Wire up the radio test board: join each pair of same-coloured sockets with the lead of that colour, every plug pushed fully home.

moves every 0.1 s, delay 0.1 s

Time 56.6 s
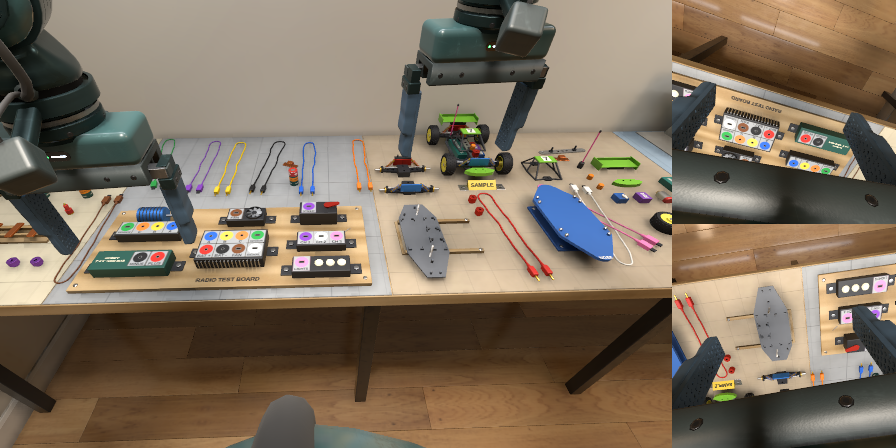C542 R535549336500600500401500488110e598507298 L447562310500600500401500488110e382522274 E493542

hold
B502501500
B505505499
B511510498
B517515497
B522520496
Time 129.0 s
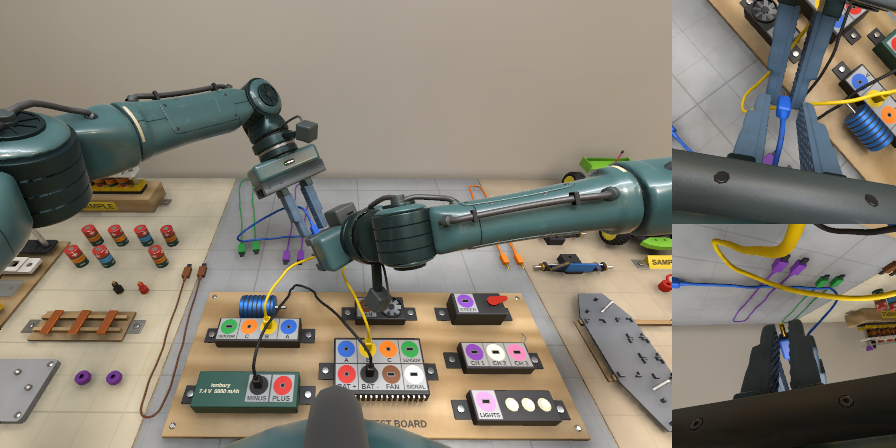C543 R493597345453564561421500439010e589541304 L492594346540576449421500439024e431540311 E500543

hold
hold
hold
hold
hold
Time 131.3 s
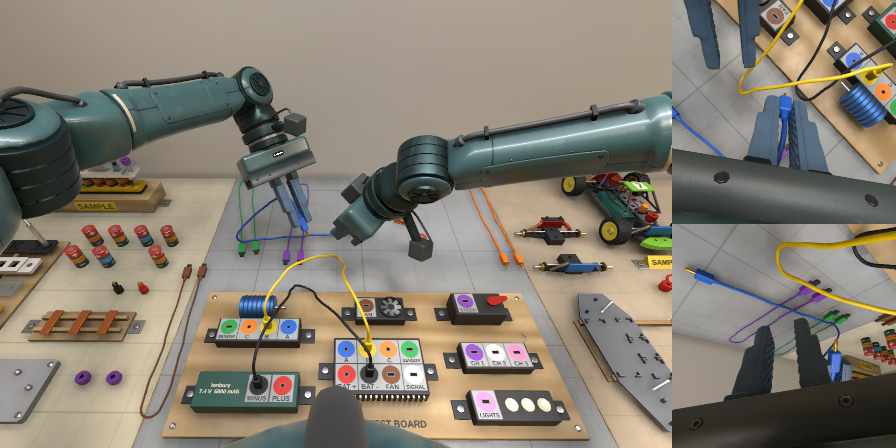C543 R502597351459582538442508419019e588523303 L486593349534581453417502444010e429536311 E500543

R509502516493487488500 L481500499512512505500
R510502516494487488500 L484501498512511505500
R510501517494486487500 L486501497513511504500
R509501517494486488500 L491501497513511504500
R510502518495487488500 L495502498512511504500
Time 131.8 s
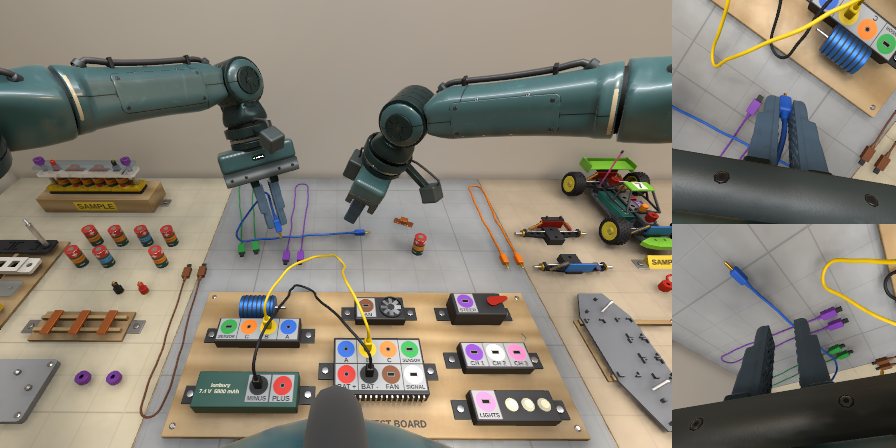C543 R508597361472594520466510406019e579524306 L476593349518593468407506465010e419529308 E500543

R511506517495487488500 L500502498512512504500
R510509517494487488500 L504502497513512504500
R509516515495488488500 L509503497513511505500e502487498
R508523513495489489500 L514503497512510504500e508486500
R506525508497492491500 L517503497511510504500e508490500
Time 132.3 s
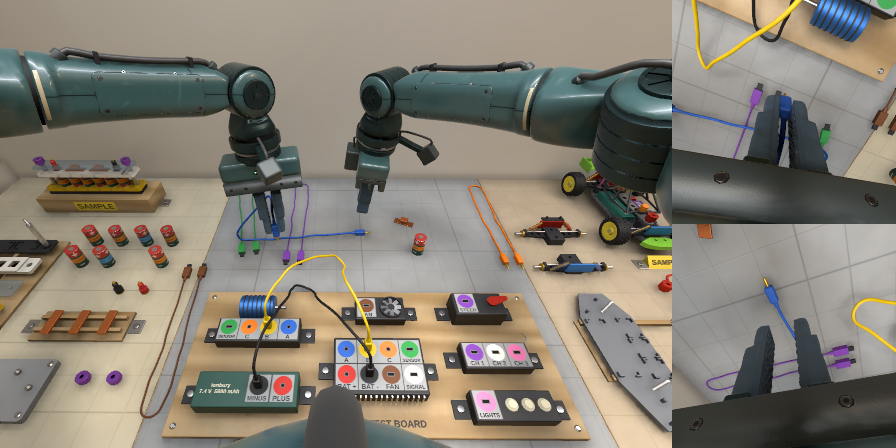C543 R513601370491600504492503400019e563531311 L476594347505599490401504487010e416523306 E500543

R503522504499495495500 L515503497510509504500e509493501
R502512502500498498500 L509501498506506502500
R501504501 L504500500502502500500
hold
hold
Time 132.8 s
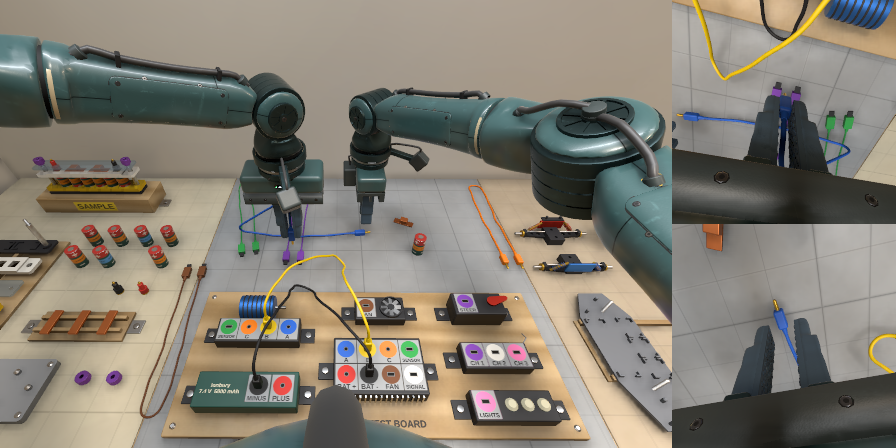C543 R515610372500600500501500400019e555538311 L482595346500600504400500501010e420520306 E500543

hold
hold
hold
R502509502500497500500
R503519503500494500500
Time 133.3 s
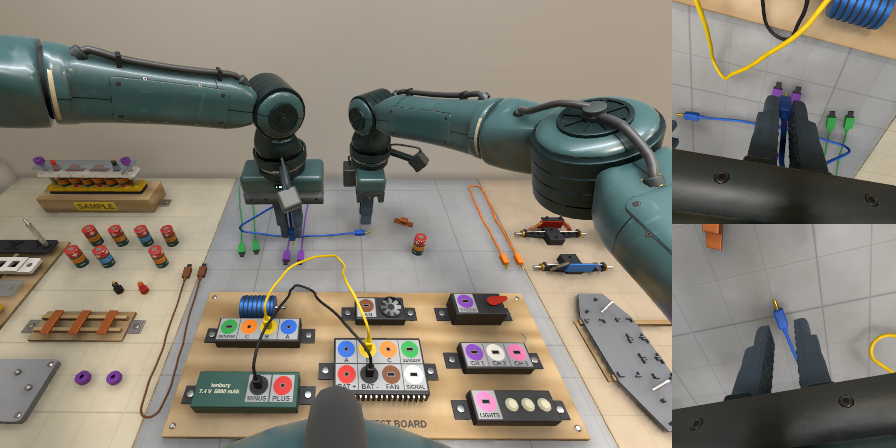C543 R515611373500600500501500400019e555538311 L482595346500600503400500501010e420520306 E500543

R502523503500494500500
R502521503500496500500
R501517502
R500512501
R500507500
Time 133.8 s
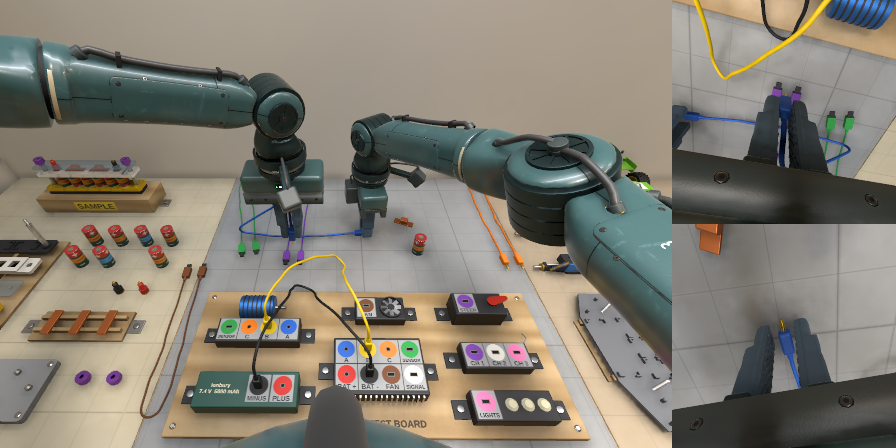C543 R516621374500600500509500400019e551546311 L482595346500600503400500500010e420520306 E500543

R500503500
hold
hold
R501500500500500500481
hold
hold
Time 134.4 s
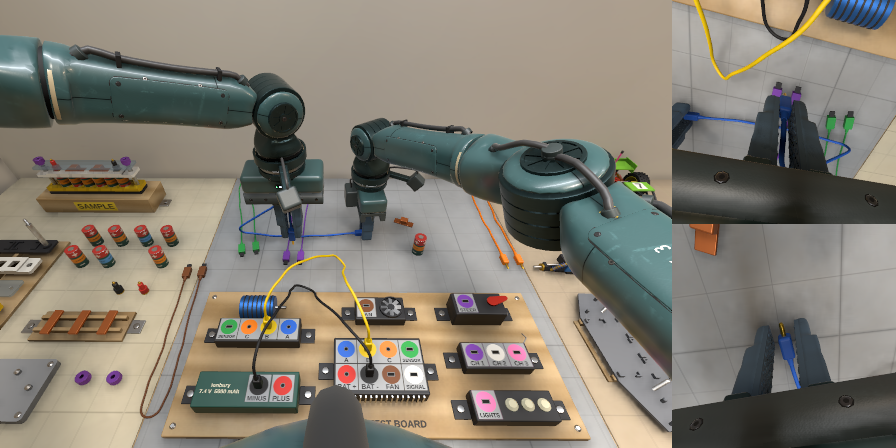C543 R516623374500600500509500400016e551547311 L482595346500600503400500500010e420520306 E500543

hold
hold
hold
R499490499501502502500e509488502 L499496486
R499480497502505505500 L499493471
R498479494504509508500 L500490459
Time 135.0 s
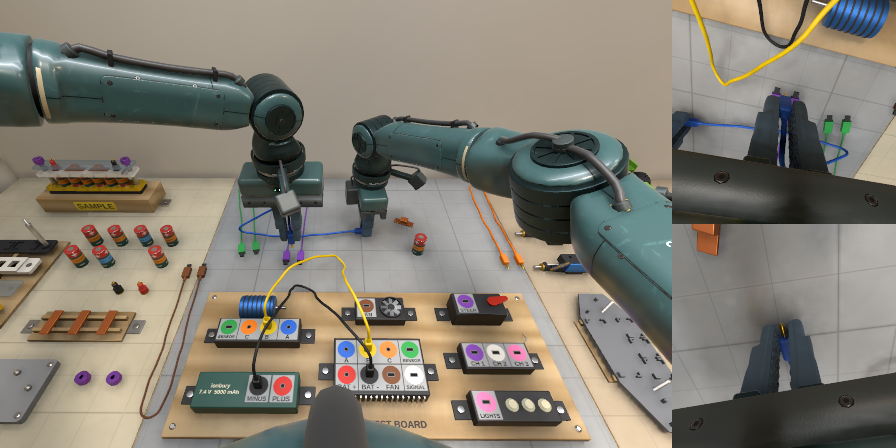C543 R516620374498600501506501400010e552545311 L482595342500600503400500501010e419519305 E500543

R498485492504512510500 L501490452e487483489
R498487492504513512500 L500494449
R497488492505513512500 L499501451
R497490492505512512500 L499515464
R498490492505512512500 L500528479
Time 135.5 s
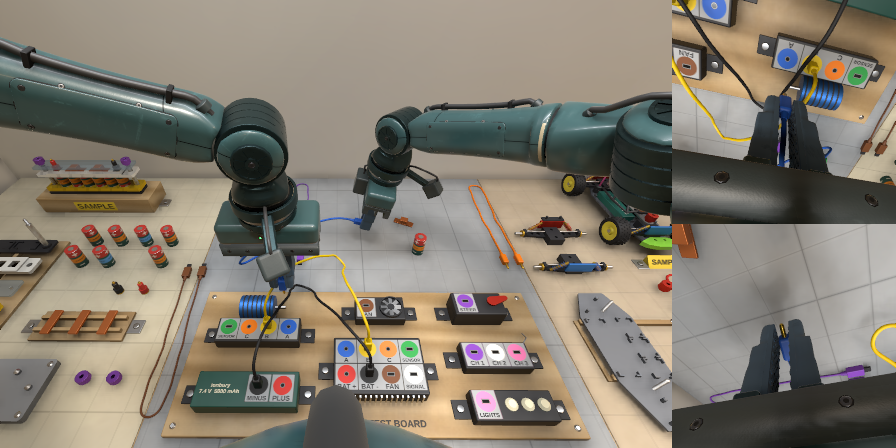C543 R514612369479597513482509402010e571536310 L481593317500600504400500501010e412512300 E500543

R498491493505513511500e526488491 L500528495
R498491492504513511500e521487492 L500520506
R498491492504513512500 L500511507
R499491493505512512500
R500491493505512511500
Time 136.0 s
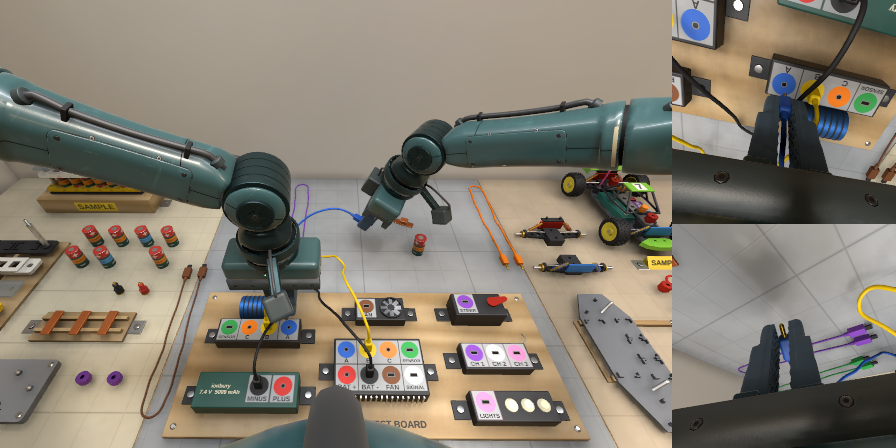C543 R513607365464589529457511411010e585530305 L481604315500600503400500500010e413517303 E500543

R499491493505513511500
R499491493505513511500
R499491492504513512500
R499491492504513512500
R499492492505513512500
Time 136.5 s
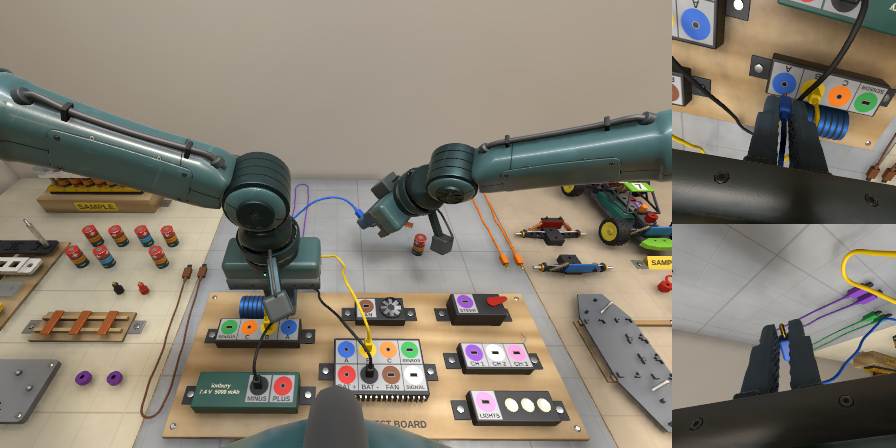C543 R513602361455576546435507424010e594527301 L481604315500600503400500500010e413517303 E500543

R499491493505513512500
R500491494505512511500
R501494497503508507500
hold
hold
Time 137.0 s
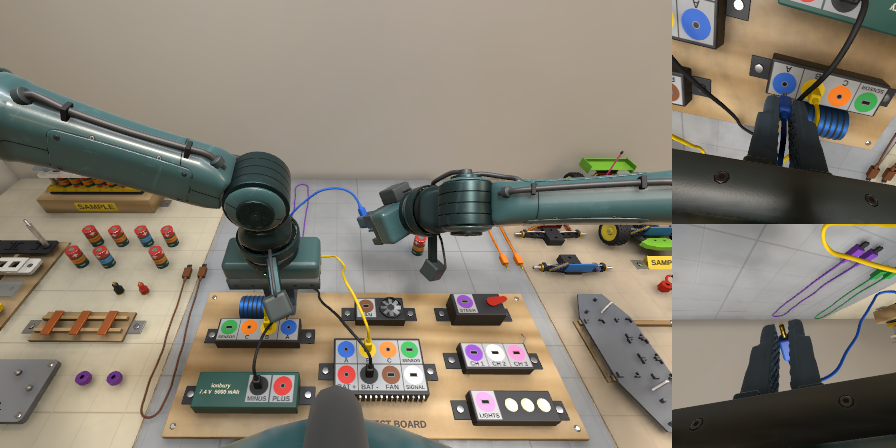C543 R513598358453564560421500439010e603538296 L481604315500600503400500500010e413517303 E500543

hold
R500500500
hold
L502503500
L505509499
L504512500
L498512501
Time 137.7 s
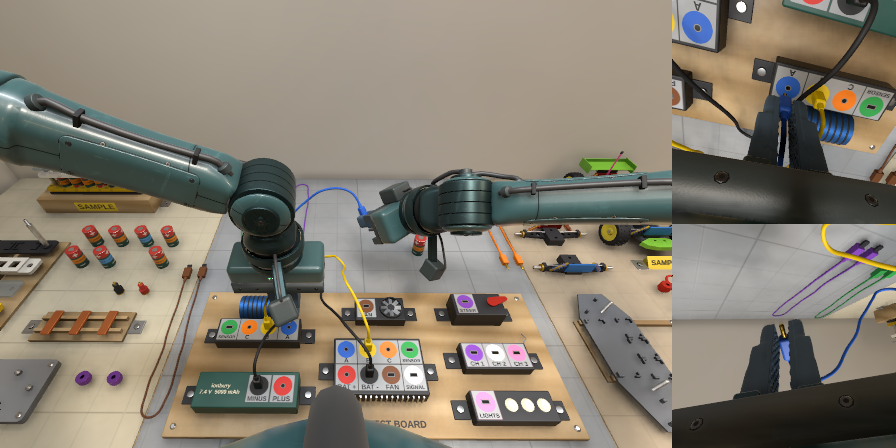C543 R513598358453565560421500439010e603538296 L483606315500600503400500500010e414518304 E500543

L495511501
L497511500
L500509500e505503502
hold
hold
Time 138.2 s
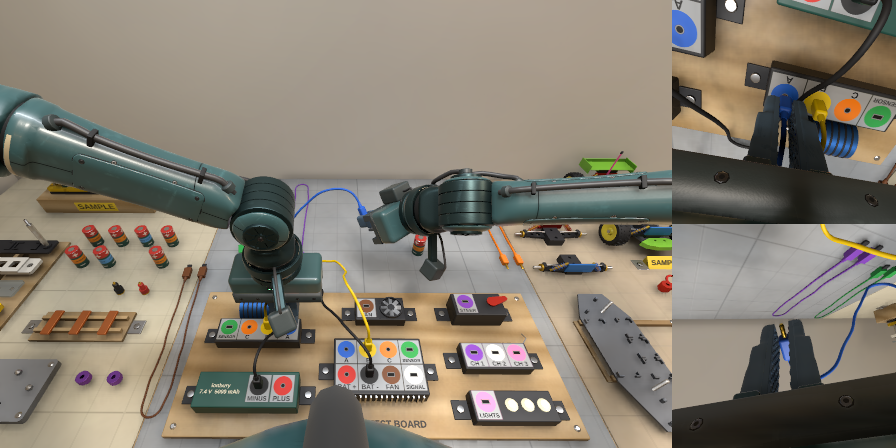C543 R513598358453565560421500439010e603538296 L482611315500600504400500500010e415521305 E500543

L500502500
hold
L500504500
L500507500
L500510500
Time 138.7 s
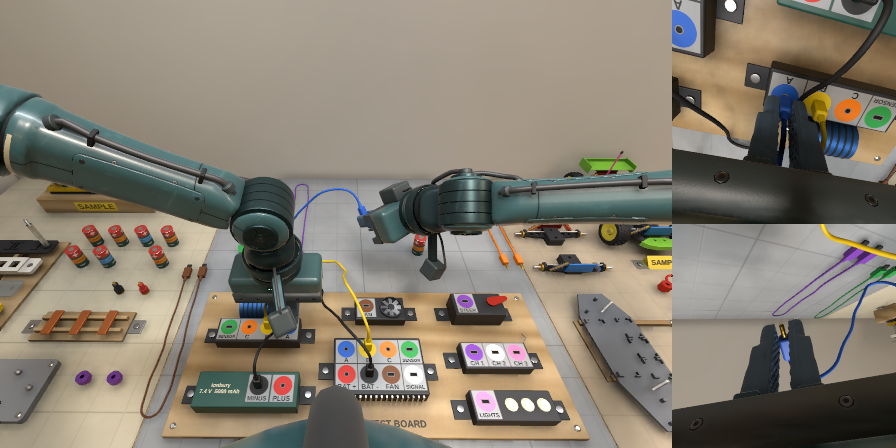C543 R513597358453564560421500439010e603538296 L482611316500600504400500500010e415521305 E500543

L500512500
L500512500500500500500
L500509500
hold
hold
L500504500
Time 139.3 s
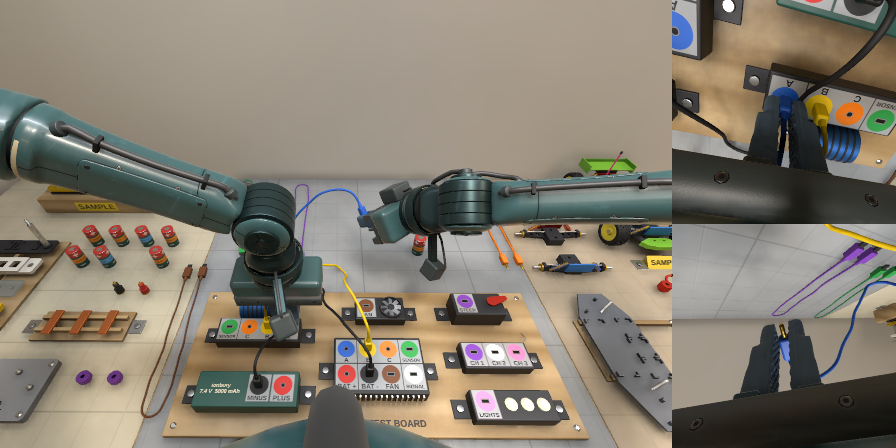C543 R513597358453564560421500439010e603538296 L482613316500600504400500500010e415522305 E500543

L500500500
L500499500
hold
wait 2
L500499500500500500510
L500499500500500500508
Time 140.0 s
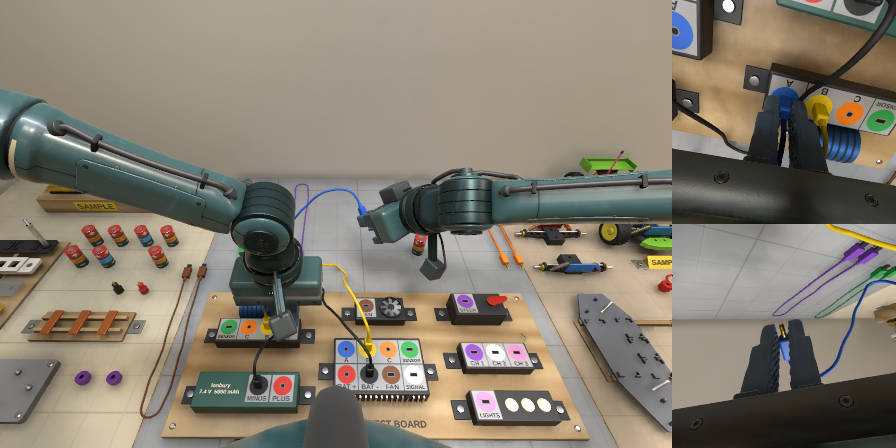C543 R513597358453565560421500439010e603538296 L482612315500600504400500501010e415522305 E500543

hold
hold
L500498500
L500485501
L500470501499499500500
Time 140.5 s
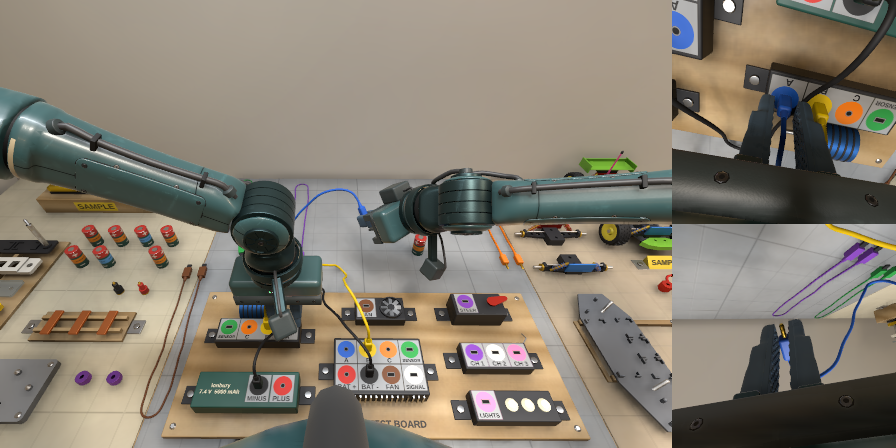C543 R513597358453565560421500439010e603538296 L482612315500600504400500500018e415522305 E500543

L501461502495496498500e491483491
Re499497501 L502460505491492497500e491487492
L503468512488489496500e494496496
R498500499 L503477517486488495506
R491500492 L503483520486488495500
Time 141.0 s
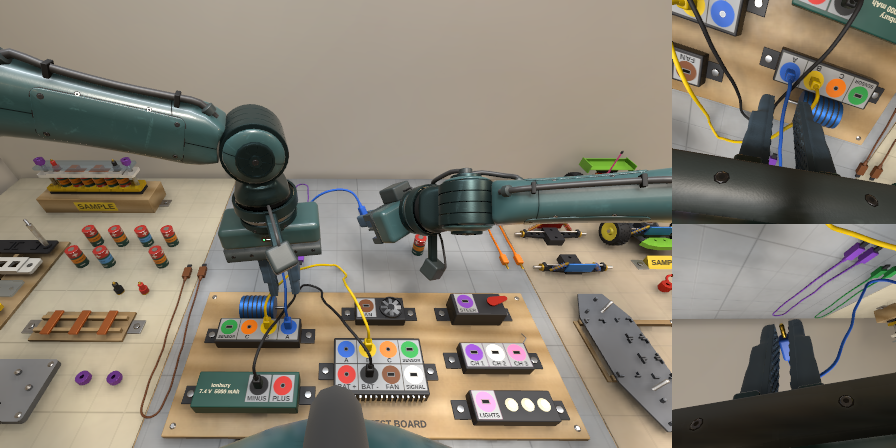C543 R513597358453564560421500439010e603537296 L482595317503600495400503492018e411515301 E500543

R483500483 L503485521486488496500
R475500475501500500500 L503486522486488496500
R471500471 L504486523487488495500
R470500471e480507512 L504486523487488495500
R474500473 L504487522487488495500
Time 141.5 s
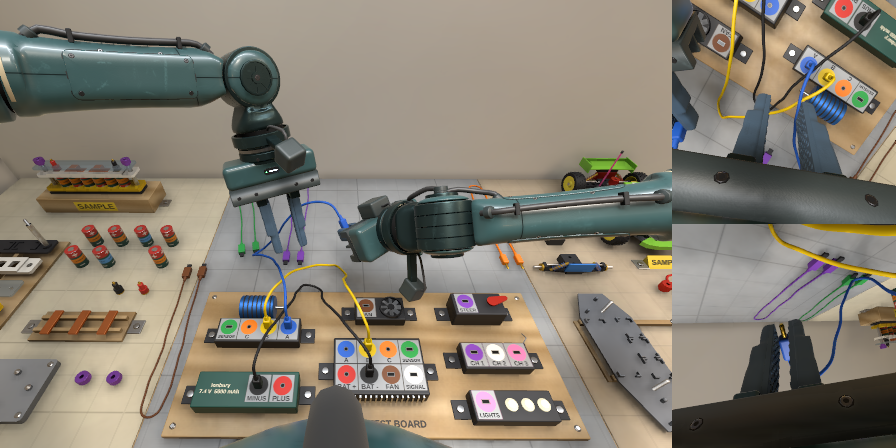C543 R503597348453564561421500439010e598541299 L485584330518593469406506465024e414521304 E500543

R480500479 L504488522487488495500
R485500486 L506491520487488496500
R492500493 L510501513487489496500
L513511505489490496500
L512517497493493498500e505512503
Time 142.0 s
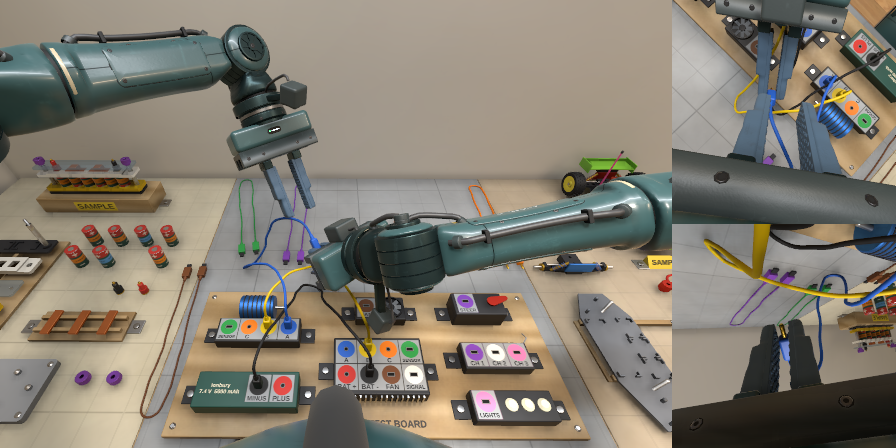C543 R493597338453564561421500439010e591543303 L488579340534581452417502444024e422528308 E500543

L510517493497497499500e500507500
L505511494e499503500
hold
hold
hold
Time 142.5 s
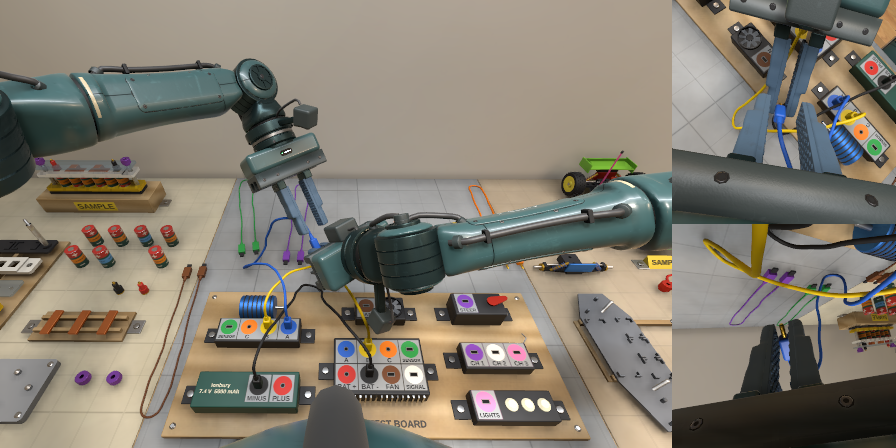C543 R493597338453564561421500439010e591543303 L492586338539576449421500439024e423532309 E500543

L499510501
L497519502
L499520501
L501515499
R500500499 L501509498
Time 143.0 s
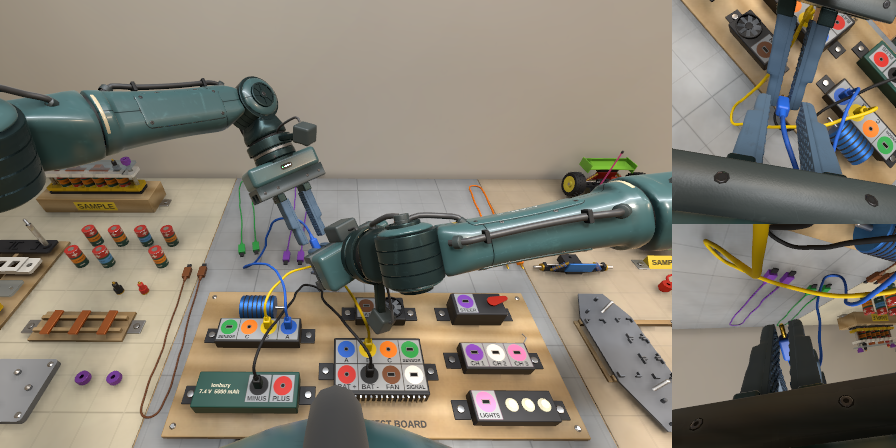C543 R493597338453564561421500439010e591543303 L492592339539576449421500439024e423535309 E500543

L500504499
hold
hold
L500499500500500500476
hold
hold
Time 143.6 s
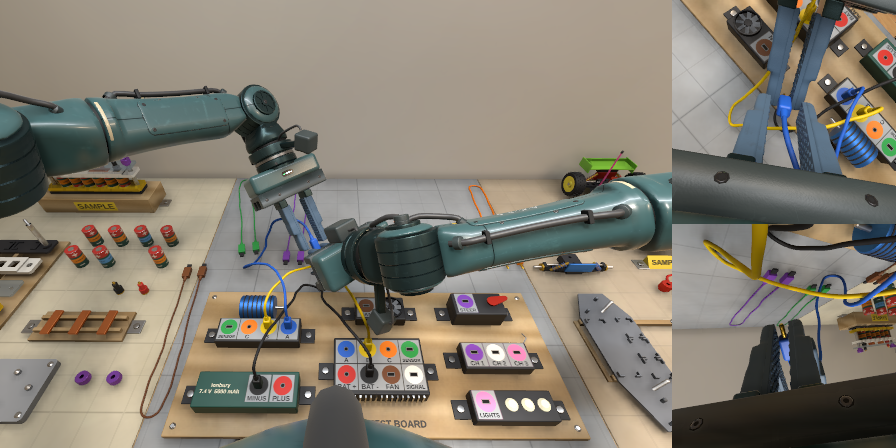C543 R493597338453564561421500439010e591544303 L492594338539576449421500439024e423537309 E500543

hold
hold
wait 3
R500500500500500500513
hold
hold
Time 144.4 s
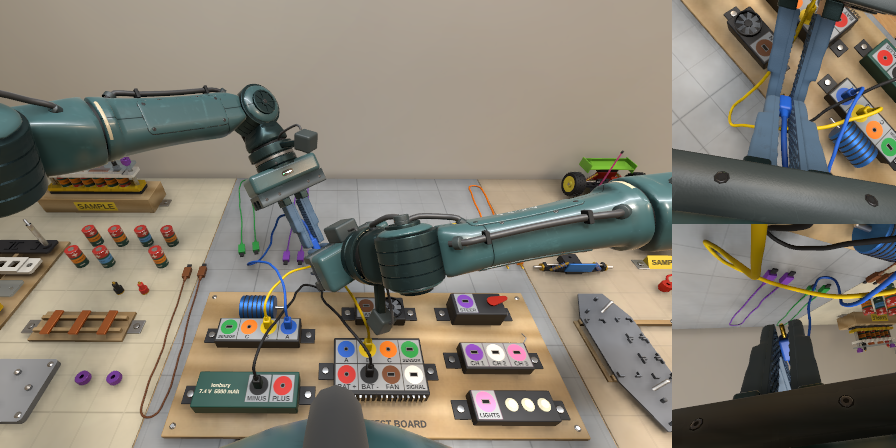C543 R493597338453564561421500439012e591544303 L492594338539576449421500439010e423536309 E500543

hold
hold
hold
R511497493497502500500
R523495486494504499500
R530496486491507498500e519485490
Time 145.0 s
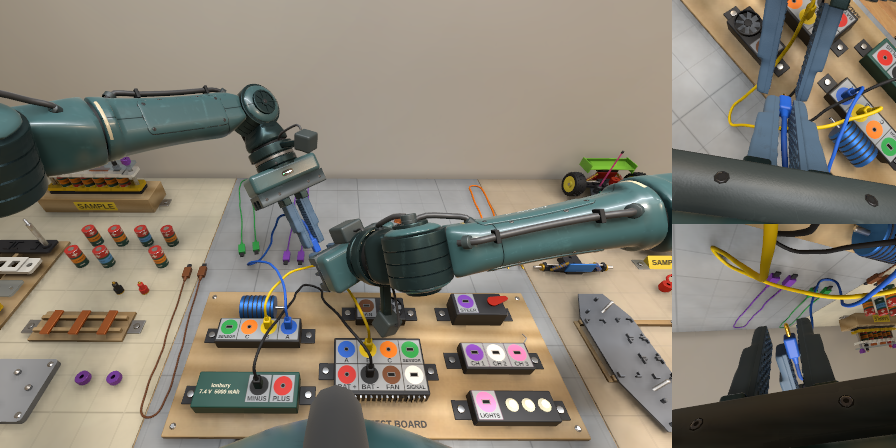C543 R496596335454566559420498440023e592543302 L492594338539576449421500439010e423536309 E500543

R532498490487509497500
R532500493485511497500 L497496501503502501500
R531500495485511497500 L495493501506506502500
R531500495485510496500 L498493494510509504500
R530501496485510496500 L503496486512511504500
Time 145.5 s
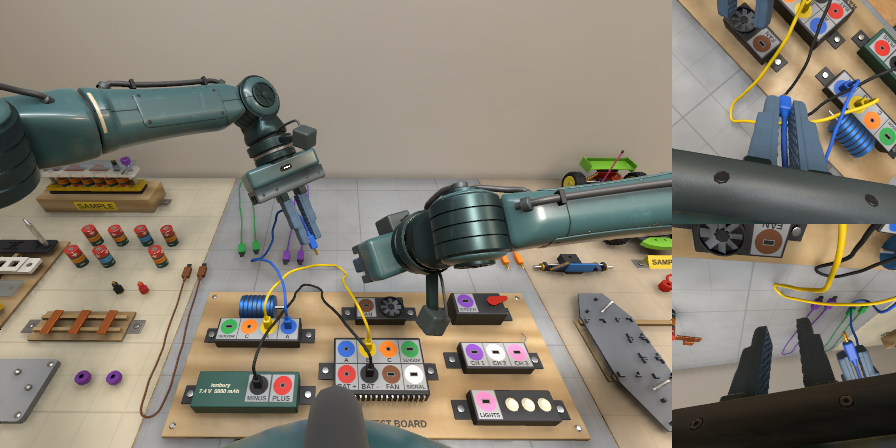C543 R513595331468582548410490457023e603536296 L491592338535580452417502444010e423534309 E500543

R530501496485511497500 L506498482512512504500e496479496
R530501496486511497500 L507499480512512504500
R530501495486510497500 L508499479512512505500
R529500495485510497500e510493490 L508499479512512505500
R529500496485511497500 L509498479512512504500
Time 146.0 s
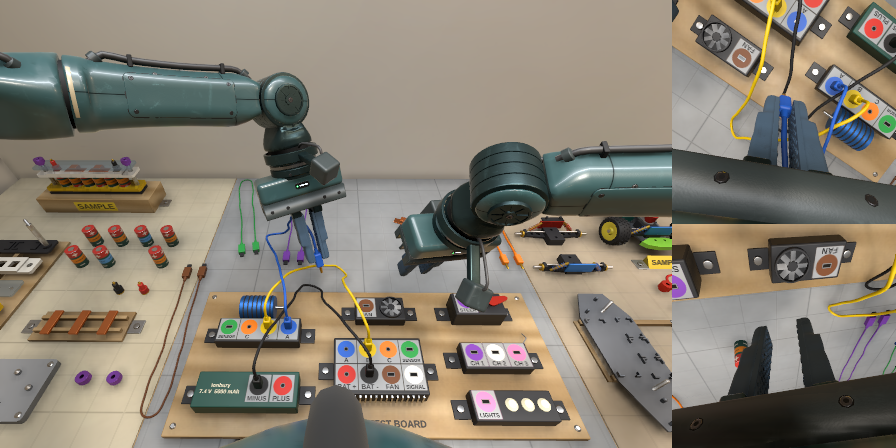C543 R530596328480594528403486479023e610532290 L494591328518593466406505465010e421524308 E500543

R529500496485511496500 L509498478512512504500
R529500495485510496500 L510499476512511504500
R529499495486510497500 L511499473512512504500
R529499495486510497500 L512499467512512504500
R528499495486511497500 L513502465511511504500e521477495
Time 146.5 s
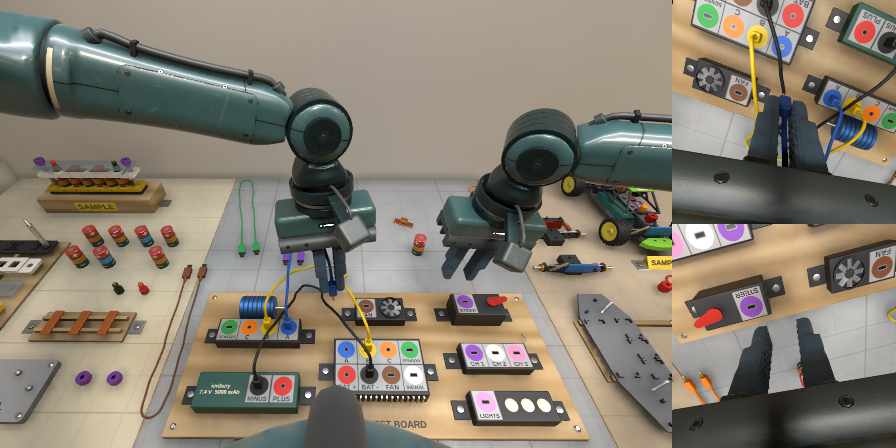C543 R546596325489599503401489503023e614531285 L499591314505599487401503489010e425515306 E500543

R528499495485511497500e504498495 L511514472509508503500e523487498
R529499495485510496500 L507526482506505502500e520502503
R526498495487509496500 L503526496e512510506
R521499496489508497500 L501519506500501500500e505510505
R513499498493505499500 L500510507
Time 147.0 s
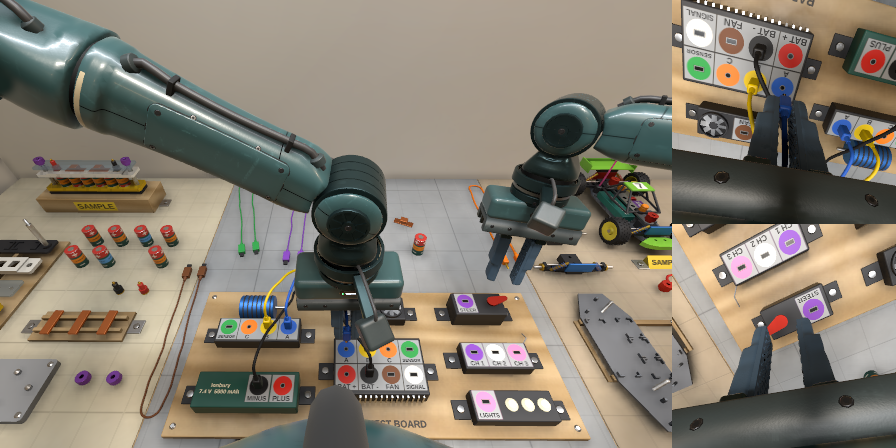C543 R561595322493598479403498523023e617530282 L503601304500600499400500500010e435511306 E500543

R504500499
hold
L500500500
hold
hold
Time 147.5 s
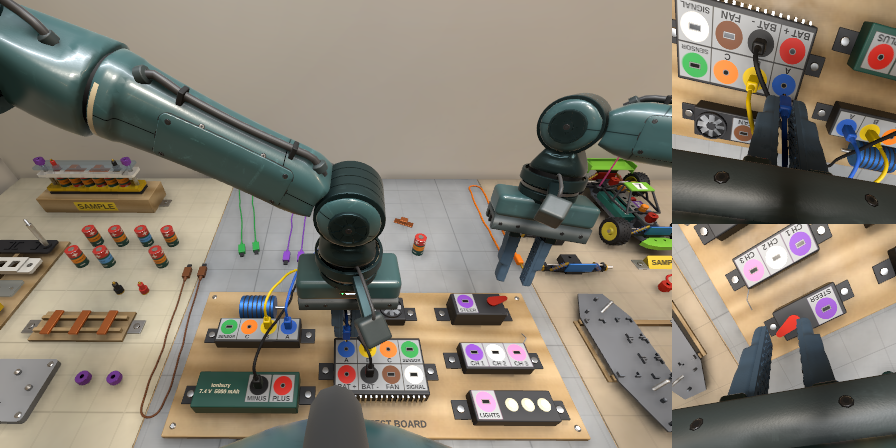C543 R563595322493597475404500526023e617530282 L503602306500600499400500500010e436512307 E500543

R500500500 L500506500
L500512500
L501514501
L501513501
L500511500
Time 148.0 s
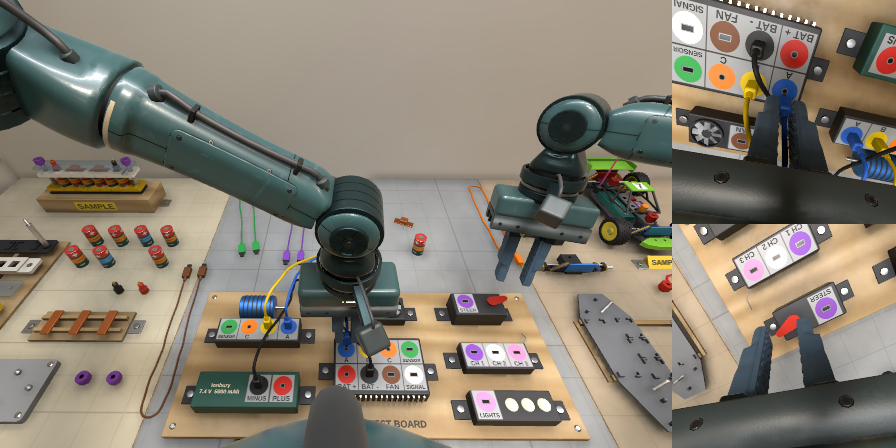C543 R563595322493597475403500526023e617530282 L503607306500600498400500500010e437515308 E500543

L500509500
hold
hold
hold
L500505500
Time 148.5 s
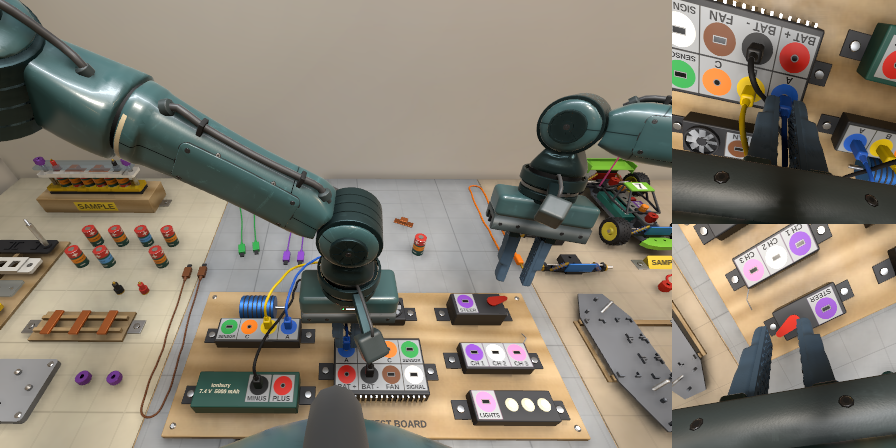C543 R563595322493597475404500526023e617531282 L503610306500600499400500501010e438517309 E500543

L500508500
L500510500
L500511500
L500509500
hold
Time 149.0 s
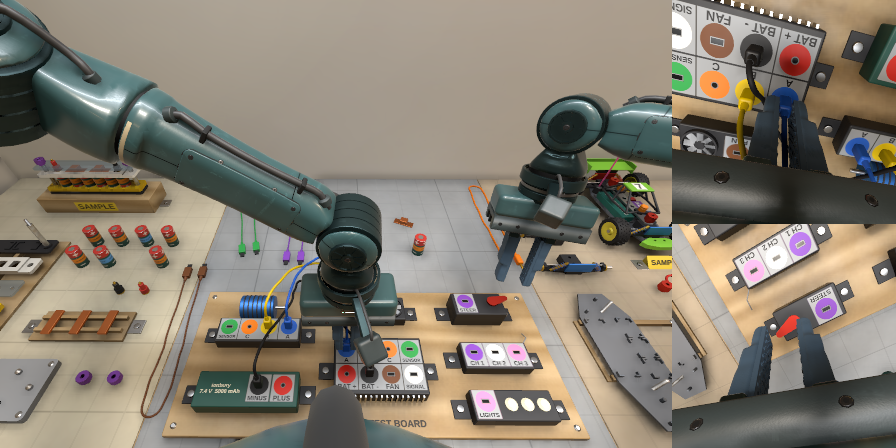C543 R563595322493597475404500526023e617531282 L503611306500600499400500500010e438518309 E500543

L500509500500500500500
hold
L500508500
L500504501
L500500500
L500499500
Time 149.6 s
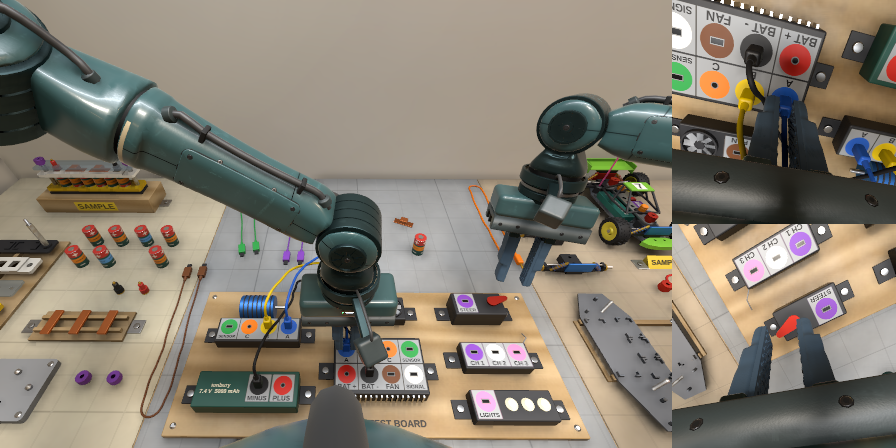C543 R563595322493597475404500526023e617530282 L503611306500600499400500500010e438518309 E500543

hold
hold
hold
L500498500500500500510
L500498500500500500508
hold
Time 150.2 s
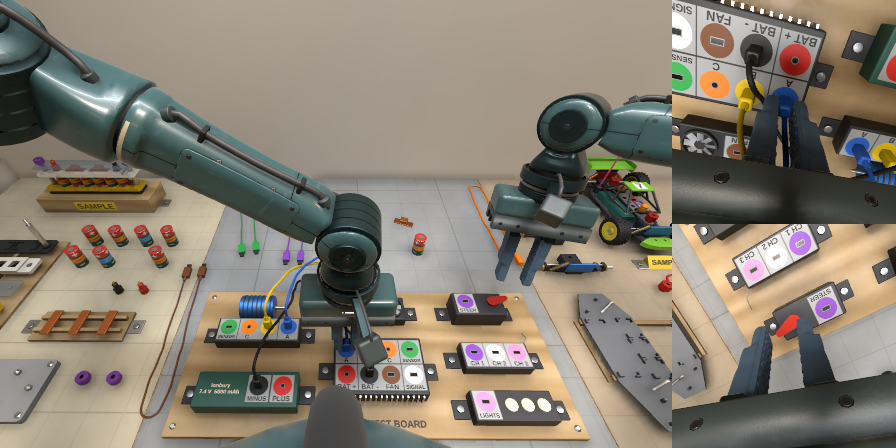C543 R563595322493597475404500526023e617530282 L503611306500600499400500500016e438518309 E500543

hold
L500498501
L500486501e498490497
R498500501499500500503 L500472502e493482494
R488498505497503501500 L497463508e487481492
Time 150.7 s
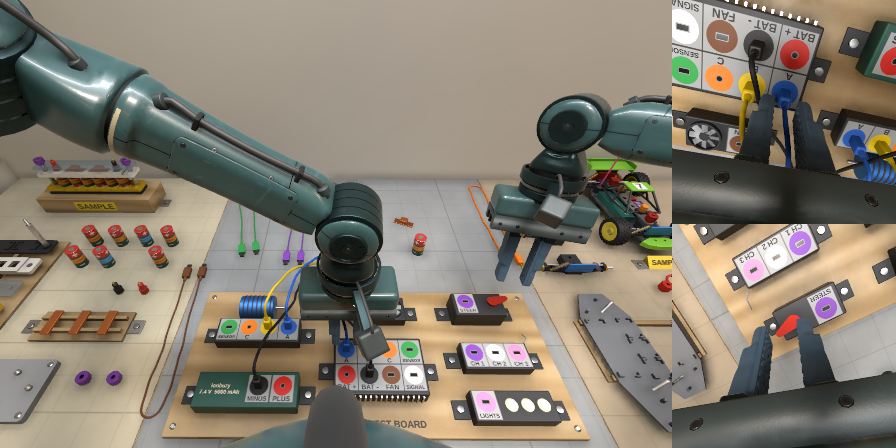C543 R563595322493597475404500526023e617531282 L503606306500600499400500500018e437516308 E500543

R475496511495506502500 L492464517
R464493516492508504500 L486478532500500500500
R458492518490510505500 L481494544500500500503
R456492519490510505500 L479503548
R455492519490510505500e465502526 L478504548e491510502
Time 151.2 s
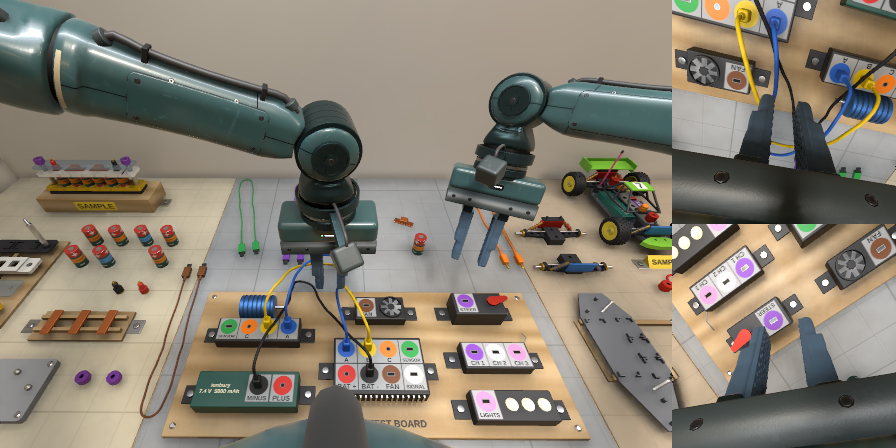C543 R546591329483591463408498540026e606531293 L497594322500600499400500500021e429512306 E500543

R455491519490511505500 L478504549
R455491519490511505500 L479506549
R457492519491510505500 L480511547
R462492517492509505500 L482517542
R469493514493507504500 L486529531501500501500e508521506
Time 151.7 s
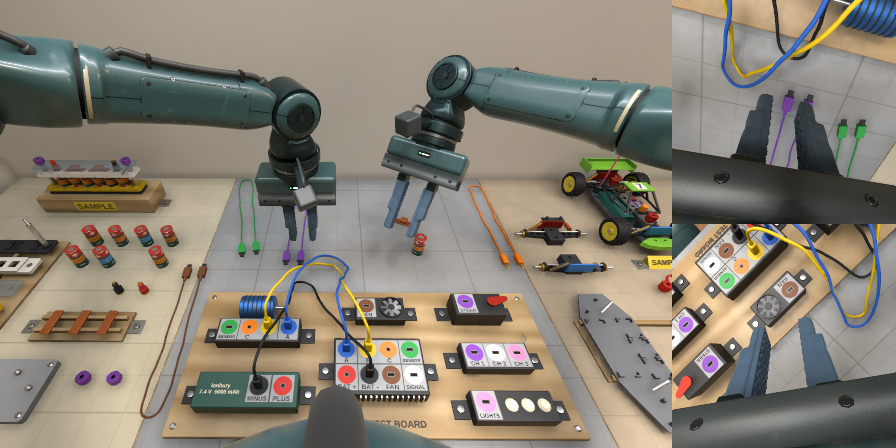C543 R522587340466581452418499557026e586535306 L486598348500600498400500500021e426520308 E500543

R478496510495505503500 L492538518e509520505
R488498505 L497535508
L500525502501500500500
L500513500
hold
